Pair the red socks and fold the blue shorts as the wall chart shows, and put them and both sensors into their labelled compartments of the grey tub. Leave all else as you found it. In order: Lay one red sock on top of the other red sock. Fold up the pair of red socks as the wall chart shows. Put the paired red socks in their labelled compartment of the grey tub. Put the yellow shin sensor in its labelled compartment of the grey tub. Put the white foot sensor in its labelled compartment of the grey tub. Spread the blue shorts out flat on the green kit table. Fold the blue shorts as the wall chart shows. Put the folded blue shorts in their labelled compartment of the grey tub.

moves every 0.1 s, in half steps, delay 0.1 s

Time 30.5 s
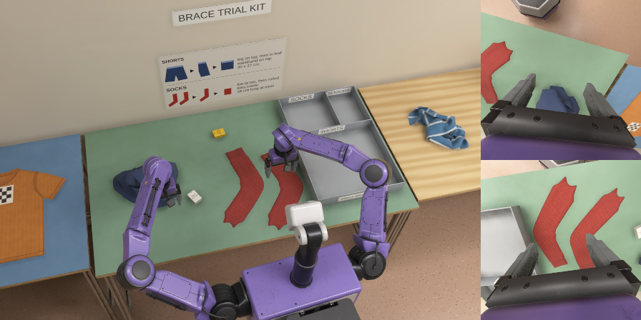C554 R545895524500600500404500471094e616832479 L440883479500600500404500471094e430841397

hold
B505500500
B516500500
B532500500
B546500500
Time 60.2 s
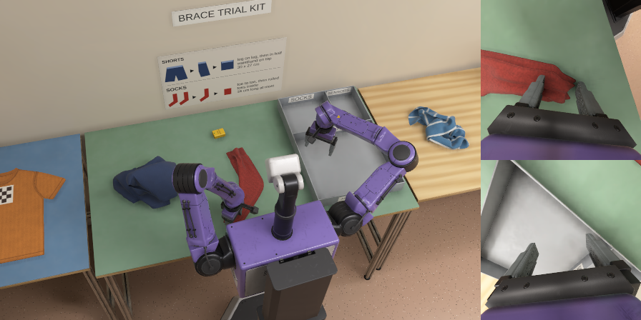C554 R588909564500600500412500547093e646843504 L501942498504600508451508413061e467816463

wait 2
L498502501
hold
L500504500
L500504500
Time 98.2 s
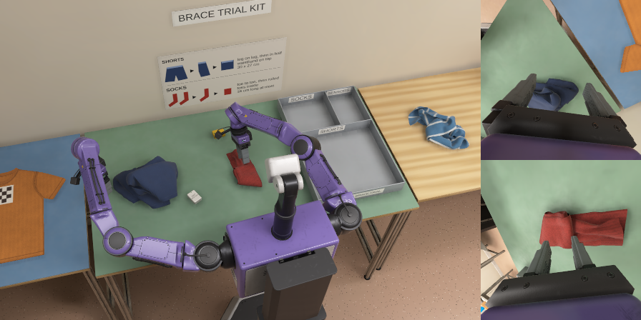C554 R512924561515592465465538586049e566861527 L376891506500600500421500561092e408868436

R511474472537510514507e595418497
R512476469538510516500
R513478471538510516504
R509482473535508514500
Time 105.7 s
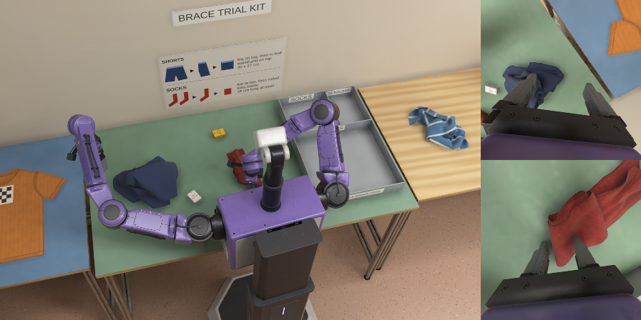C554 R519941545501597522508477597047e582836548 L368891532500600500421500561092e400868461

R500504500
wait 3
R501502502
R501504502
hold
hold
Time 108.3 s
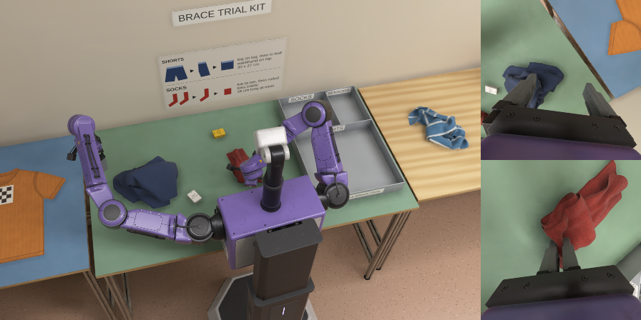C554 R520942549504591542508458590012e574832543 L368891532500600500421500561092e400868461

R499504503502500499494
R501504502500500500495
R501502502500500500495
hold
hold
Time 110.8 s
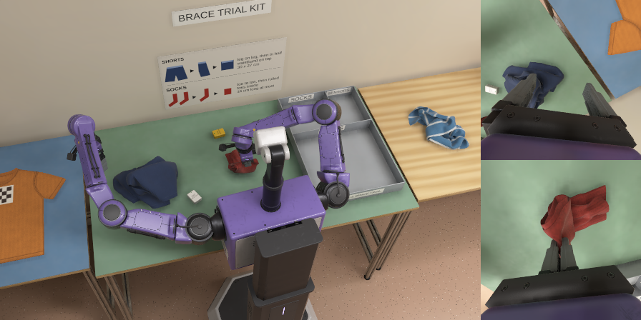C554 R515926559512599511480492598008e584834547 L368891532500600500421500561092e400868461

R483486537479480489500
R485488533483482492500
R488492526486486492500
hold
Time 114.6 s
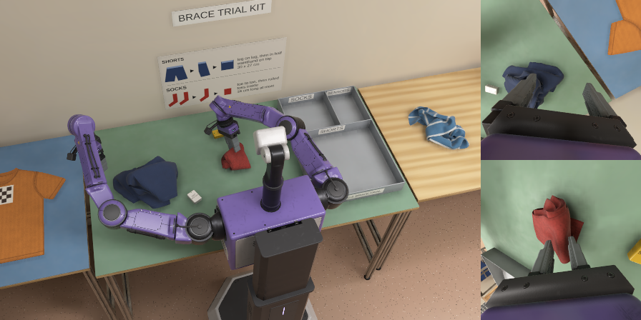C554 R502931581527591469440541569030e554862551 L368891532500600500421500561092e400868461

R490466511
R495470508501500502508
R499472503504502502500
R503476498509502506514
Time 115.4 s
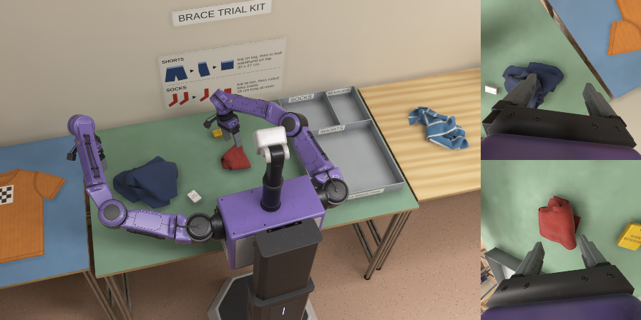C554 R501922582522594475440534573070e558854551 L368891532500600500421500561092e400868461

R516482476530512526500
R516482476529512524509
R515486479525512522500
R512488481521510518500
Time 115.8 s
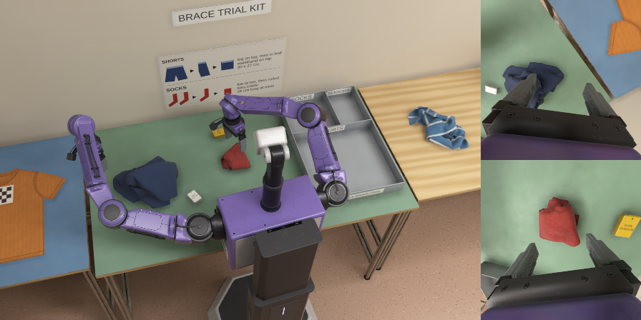C554 R503919579508599490442512581094e574844552 L368891532500600500421500561092e400868461

hold
hold
hold
hold
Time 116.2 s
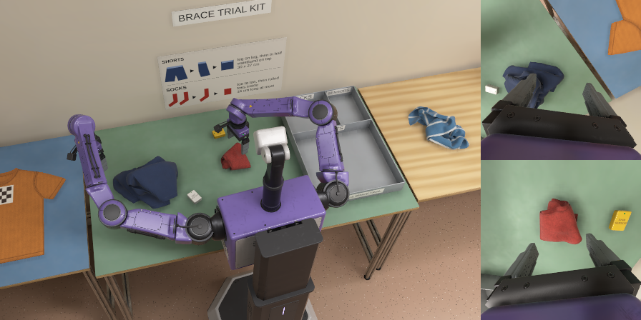C554 R505918576500600499445500584094e582840551 L368891532500600500421500561092e400868461

R496506498503502501500
R493512493503504501500
R488522489506506501500
R484528486504508502500
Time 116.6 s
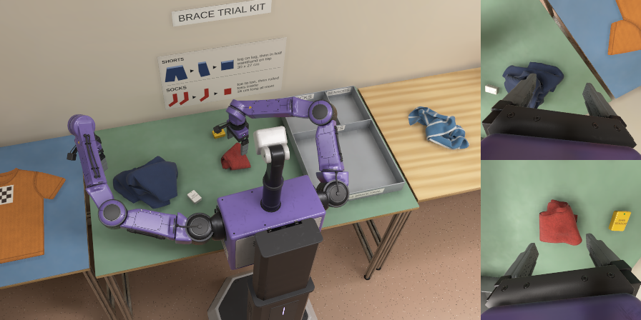C554 R504919576500600501446499584094e581840551 L368891532500600500421500561092e400868461

R483532484507508503500
R483536484505508504500
R486536485505506504500
R490536487504504502500
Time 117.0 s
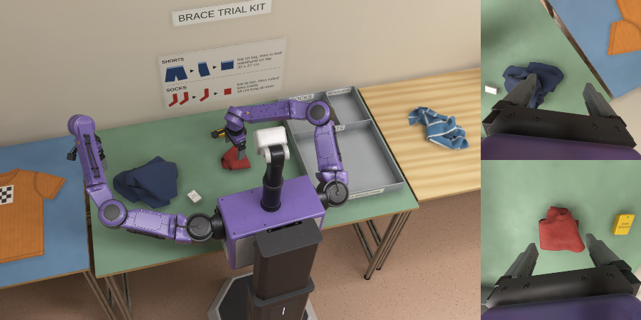C554 R501924573498600504450496587094e580842552 L368891532500600500421500561092e400868461

R496534490
R499532494
R501532494
R501532494
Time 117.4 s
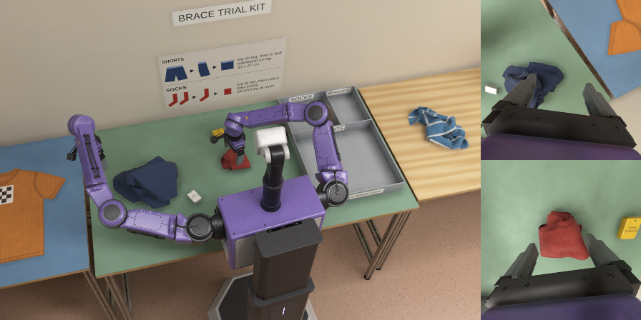C554 R500930572498600505451494587094e578844553 L368891532500600500421500561092e400868461

R502530496
R501528497
R502528499
R502528499
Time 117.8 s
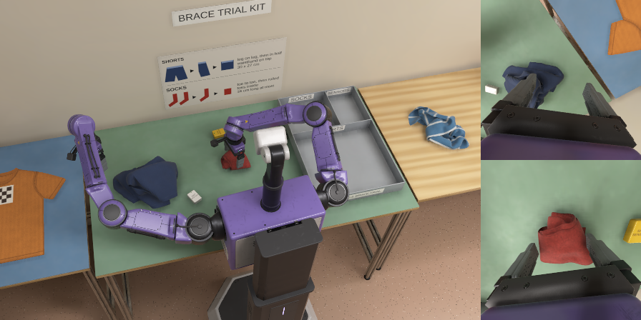C554 R500935571498600505451494587094e578846554 L368891532500600500421500561092e400868461

R502526499
R501526497
R501524497
R501524497
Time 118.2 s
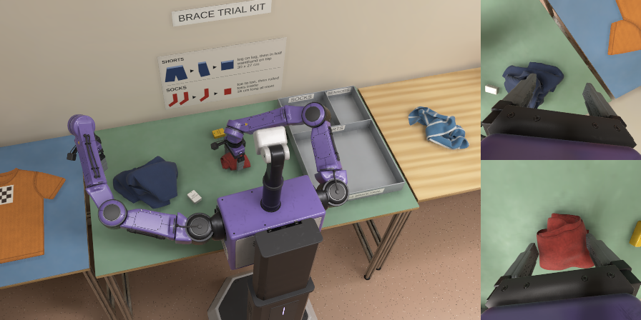C554 R501939571498600505451494587094e577848555 L368891532500600500421500561092e400868461

R502518499
R502514499
hold
R502506499
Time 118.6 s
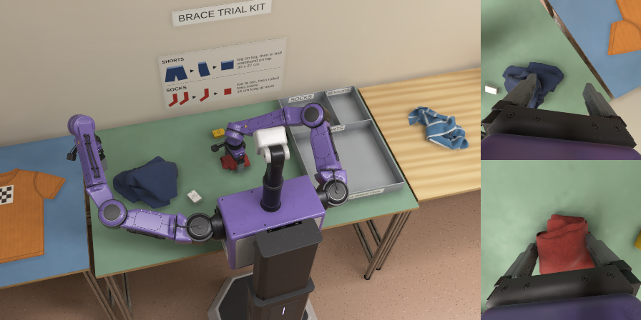C554 R501942571497600506451494587094e576849555 L368891532500600500421500561092e400868461

Re494498499
hold
hold
hold
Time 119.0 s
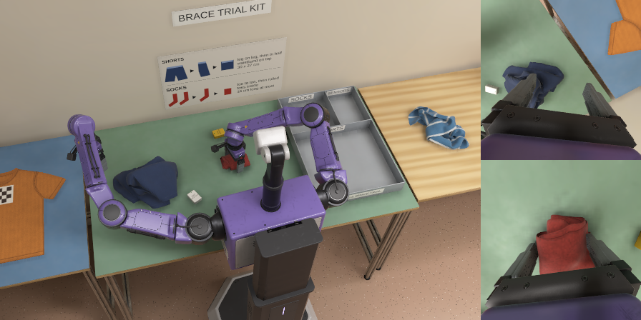C554 R501942571497600506451494587094e576849555 L368891532500600500421500561092e400868461

hold
hold
hold
R502504499
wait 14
R500504500
R499506503501502502500
R499506506504502502493
R497504507
R496502509503500501488
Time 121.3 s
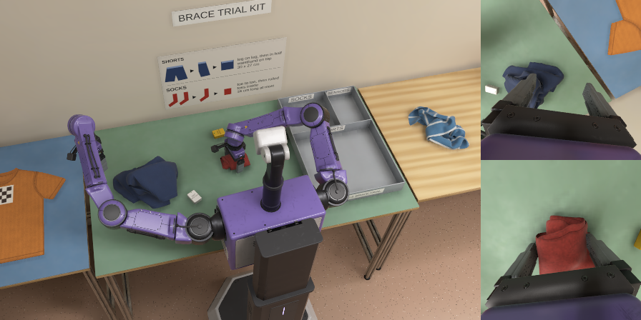C554 R500942571496600507452492587092e576849555 L368891532500600500421500561092e400868461

R496502509501500502500
R496504509501500502490
R496504509501500502490
R496504509501500502494
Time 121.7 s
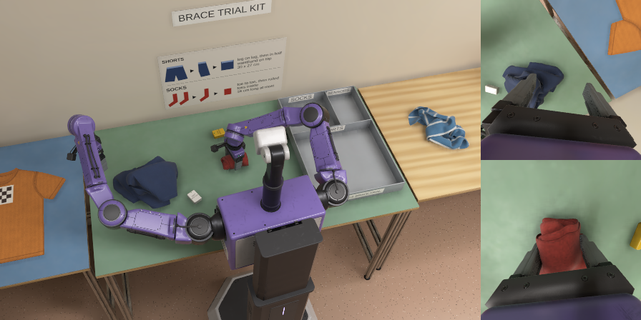C554 R500942573495599509452490587071e576849555 L368891532500600500421500561092e400868461

R496502509503500501500
R496502509504500502493
R495502510
R495502510504500502493
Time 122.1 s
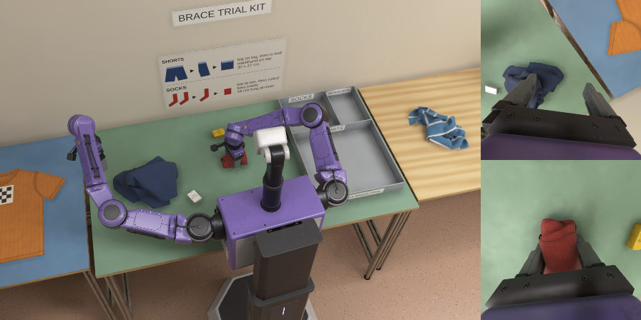C554 R499942574495599511452488587058e575849555 L368891532500600500421500561092e400868461

R495502510504500502500
R496502509505500504492
R496502509507500503500
R496502509508500505494
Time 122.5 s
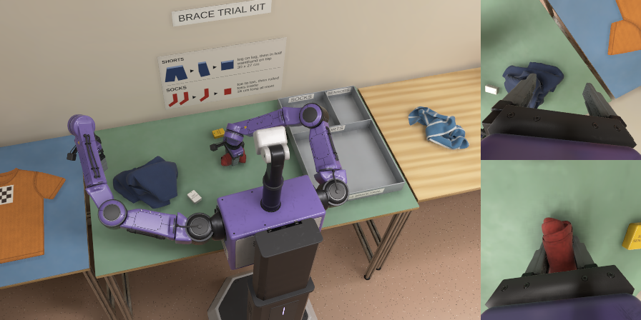C554 R498943576493599513452485586044e575849555 L368891532500600500421500561092e400868461

R495502510508500505500
R495500510510500505491
R493502511511500507490
R495500510513500506490
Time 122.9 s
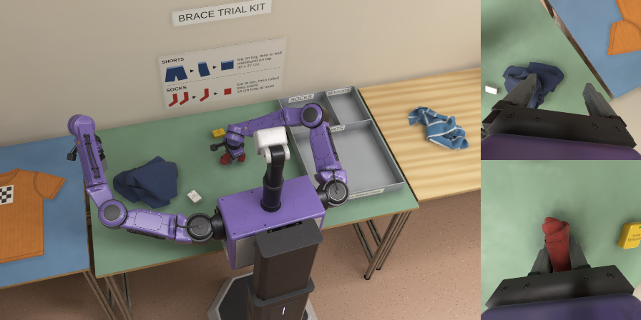C554 R497943577491598517452480586031e575849555 L368891532500600500421500561092e400868461

R497502507
hold
R499504503501500502492
hold
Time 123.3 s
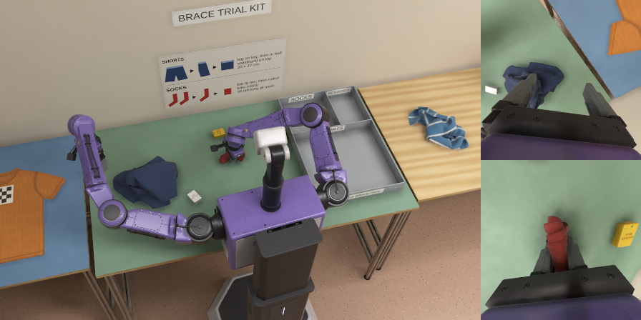C554 R497942578488597523453474584026e575848554 L368891532500600500421500561092e400868461

hold
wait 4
R498498501
R499494503
R501484502
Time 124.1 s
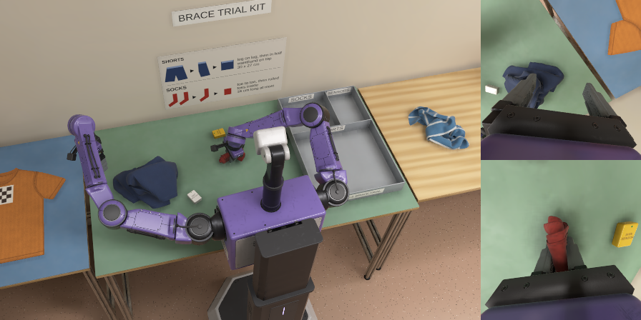C554 R497943578488597522453474584024e575848554 L368891532500600500421500561092e400868461

R506476501
R509464504
R514454508500502500500
R520446509
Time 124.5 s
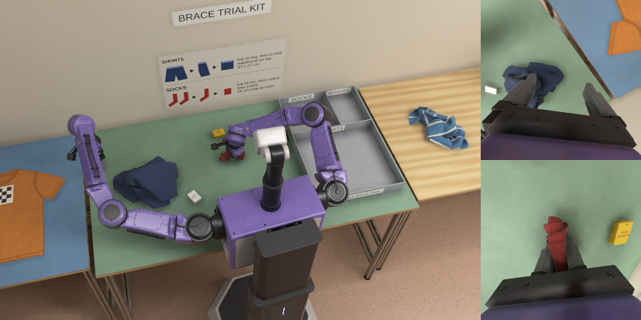C554 R497939579488597523453474584024e577846554 L368891532500600500421500561092e400868461

R524442511499504498500
R527438514
R530440514497504499500
R534446517
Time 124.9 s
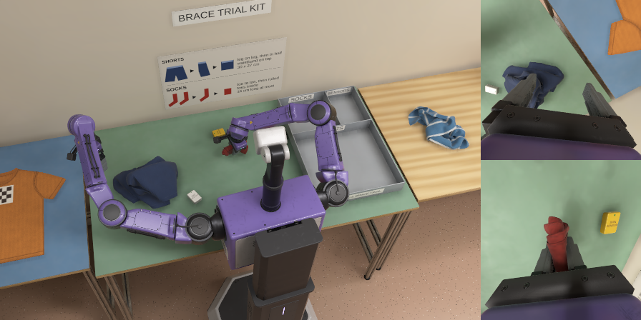C554 R501930580488597522454475585024e582842552 L368891532500600500421500561092e400868461

R536452520500504500500
R545460526500504500500
R554464534500506500500
R569470547500506500500
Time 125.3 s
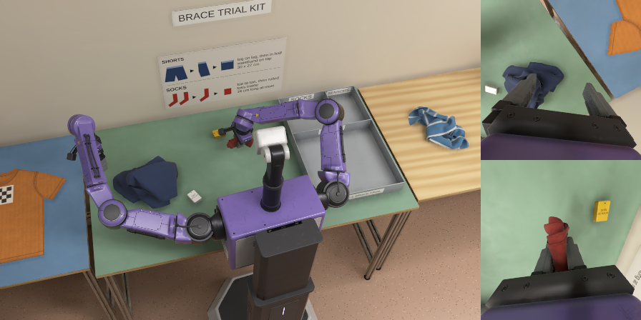C554 R506922583489597522456475586024e588839551 L368891532500600500421500561092e400868461

R583470557500508500500
R596472567500510500500
R606474575500510500500
R611478579502510499500
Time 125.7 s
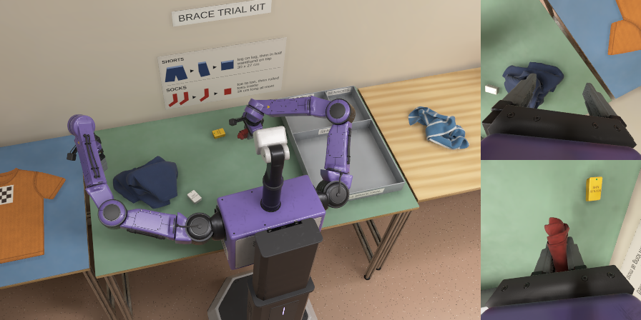C554 R519917592489597522459476588024e599838550 L368891532500600500421500561092e400868461

R612480581502510499500
R607486577502510499500e553508486
R602490573500510500500
R594494568500510500500
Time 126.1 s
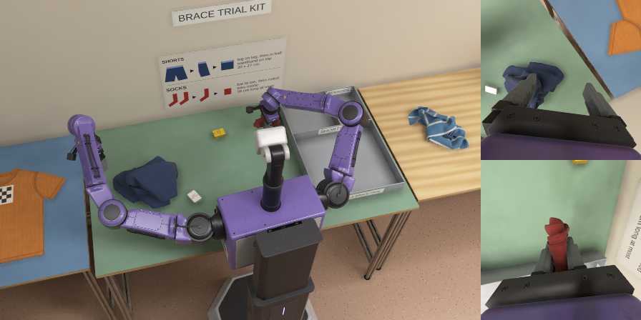C554 R536914605491597523464475590024e610840548 L368891532500600500421500561092e400868461

R590500564500508500500
R589504563502508499500
R589510563502508499500
R588514565502508499500
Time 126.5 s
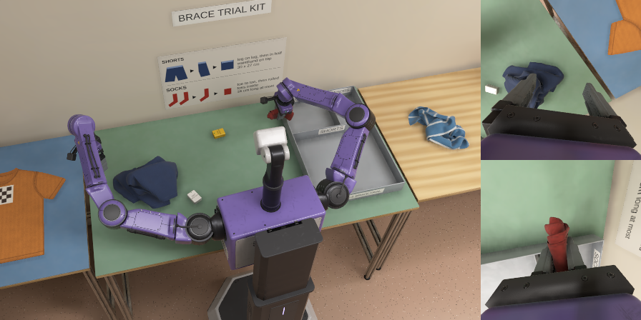C554 R551913616492597523468476592024e616842547 L368891532500600500421500561092e400868461

R588516565500508500500
R586518562
R582518560500506500500
R577520556502506499500
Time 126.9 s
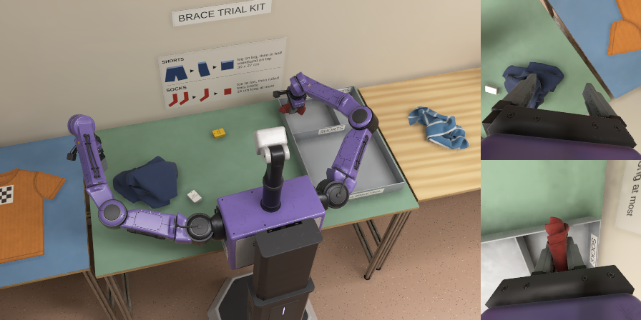C554 R566916626493597523472476593024e619846547 L368891532500600500421500561092e400868461

R573520553502508499500
R565520547
R557518542500506500500
R544516534
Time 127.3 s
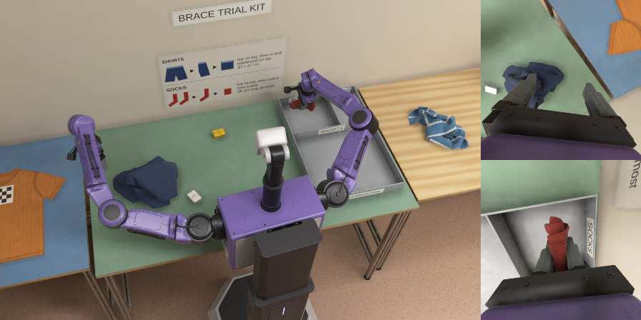C554 R578919635494597524475476594024e620851549 L368891532500600500421500561092e400868461

R535514525
R521508515
hold
hold
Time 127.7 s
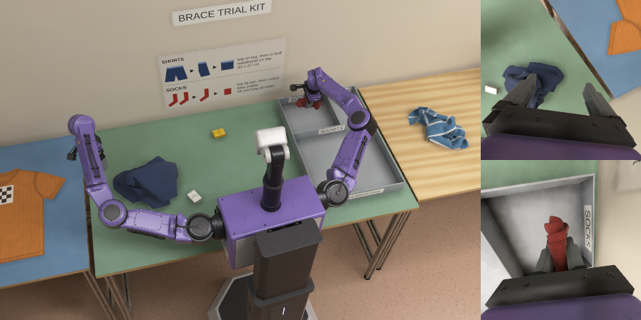C554 R584922640494597523476476594024e620854551 L368891532500600500421500561092e400868461

hold
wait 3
R499506503
R499514503501502502500
R500524504
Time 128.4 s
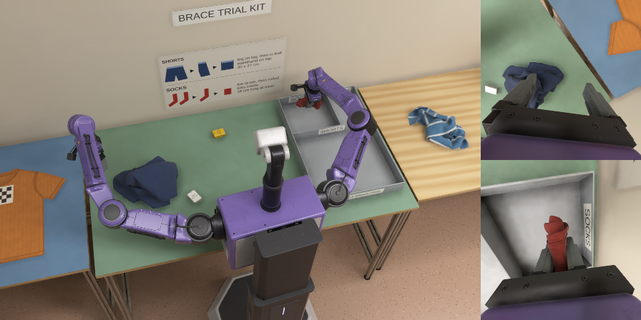C554 R585922640494597523476476594024e620854551 L368891532500600500421500561092e400868461

R500530504
R501534506
R501536506
R501536506502502499500
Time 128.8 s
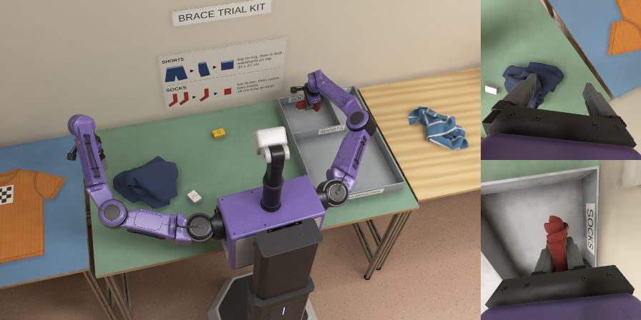C554 R585927641493597524476475594024e620856552 L368891532500600500421500561092e400868461

R501538506
R501538506
R501538506
R501534506
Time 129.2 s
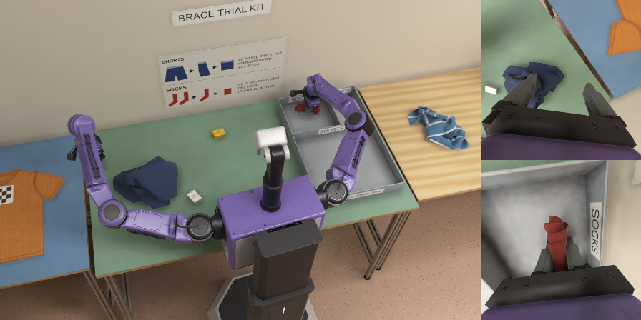C554 R585933642494597524477475594024e619858553 L368891532500600500421500561092e400868461

R500532504
R500526504
R502524503
R502516503
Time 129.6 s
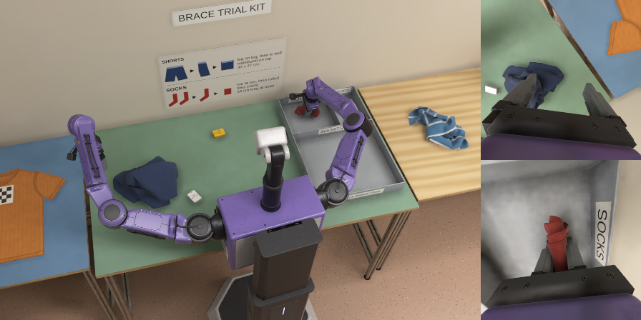C554 R585938643494597524477475594024e618861554 L368891532500600500421500561092e400868461

R501512502500500500510
hold
hold
R501502497497500499497
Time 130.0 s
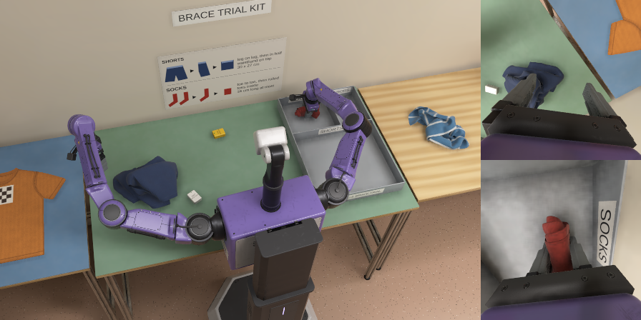C554 R585940643494597524477475594034e617862555 L368891532500600500421500561092e400868461

R501502494494500499510
R503502489492500498500
R505502485490500499522
R504500481489500497500
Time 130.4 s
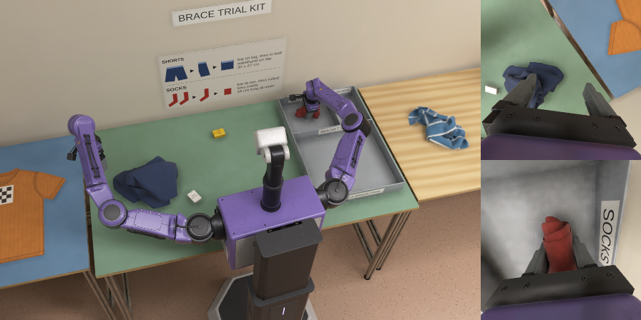C554 R585941642495598521477478595056e617863555 L368891532500600500421500561092e400868461

R504500481489500497511
R503500482489500497500
R504500483492500498512
R504500483492500498500
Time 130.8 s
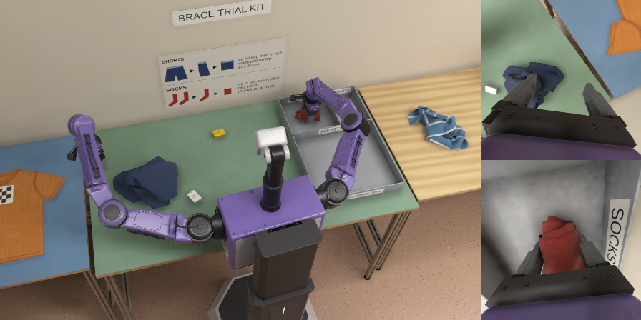C554 R586941639496599515476484596079e616862555 L368891532500600500421500561092e400868461

R504500483493500497509
R504500483494500499500
R503500486494500499506
R504500488
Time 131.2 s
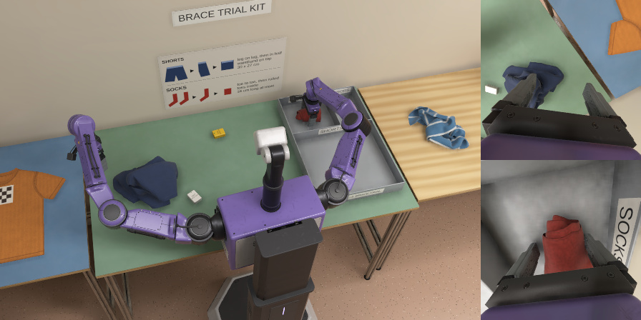C554 R586941636497599512476488596094e617862555 L368891532500600500421500561092e400868461

hold
R501498494497500499500
hold
hold
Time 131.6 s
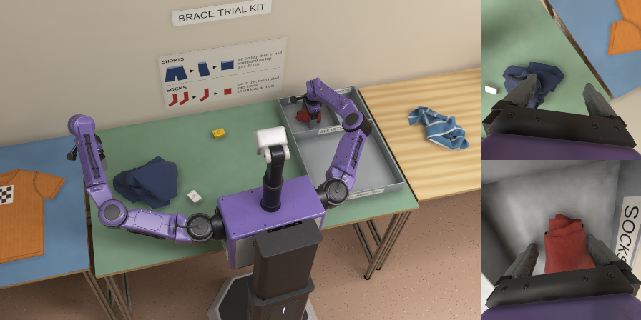C554 R587941635497599510476490597094e617861555 L368891532500600500421500561092e400868461

hold
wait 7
R499498503
R497496507
R496494509
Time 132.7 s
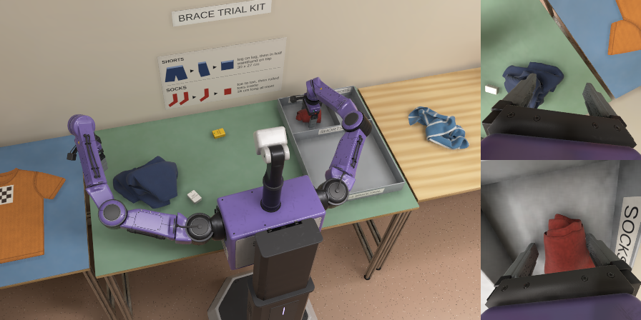C554 R587940635498600510476490597094e617861555 L368891532500600500421500561092e400868461

R497490511
R498482508
R499474503
R500462500500498500500
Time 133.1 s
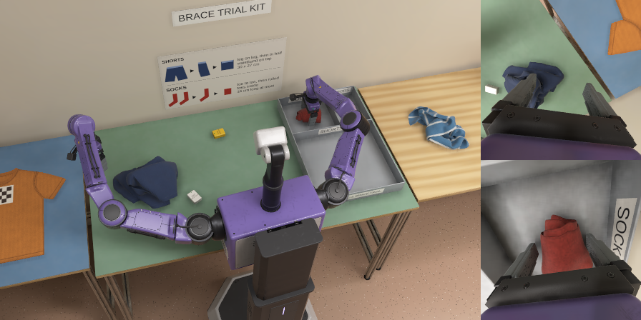C554 R586939637498600510476490597094e615861555 L368891532500600500421500561092e400868461

R499452498502496499500
R498440497503494501500
R498434497503492501500e503464486
R500428496501492502500
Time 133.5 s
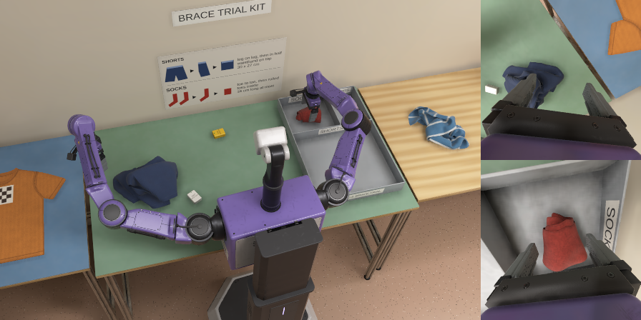C554 R586931637497599511474489596094e616858554 L368891532500600500421500561092e400868461

R500428496500492500500
R500430496500494500500
R498436497502494499500
R500444496501494502500
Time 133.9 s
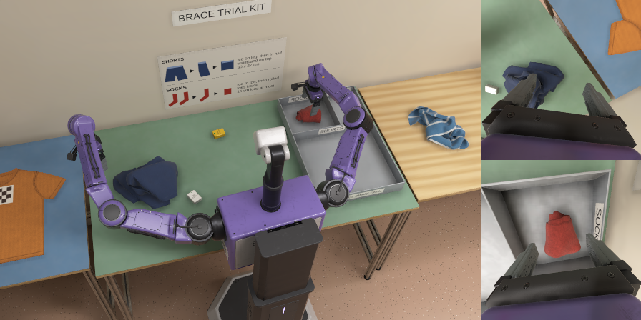C554 R586919636497599511470489595094e616853552 L368891532500600500421500561092e400868461

R500454496
R501470497
R499486498500498500500
hold
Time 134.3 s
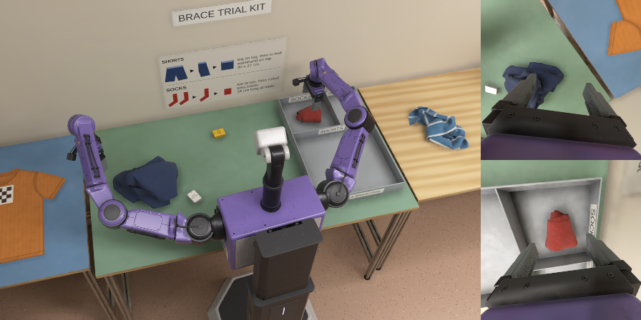C554 R586912635496599511468488594094e617850550 L368891532500600500421500561092e400868461

hold
hold
R489500497501496497500
R475500494502490496500
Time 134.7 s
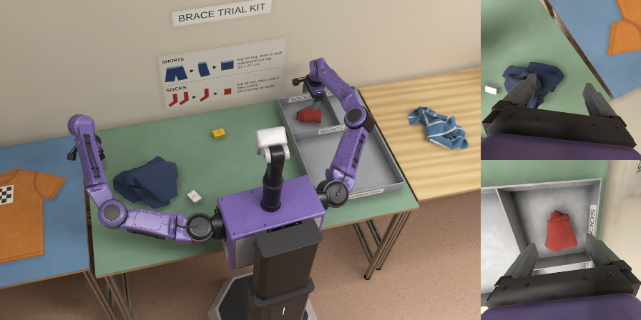C554 R586912635496599511467488594094e616849550 L368891532500600500421500561092e400868461

R457500491501482494500
R448500488501478494500
R438500487503474493500
R431500484503470493497
